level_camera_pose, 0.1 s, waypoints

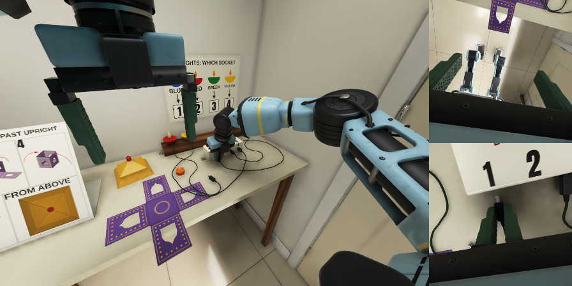R 15 384 528, -12 97 22, 88 0 48, 12. L -91 98 175, 0 100 0, 88 0 48, 110. Base. Camera 1203, 0 50 86, 100 0 0
R504596382488597522588500548012 L477525294500600500588500548110 B500500500

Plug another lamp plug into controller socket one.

R501596387488597522588500548000
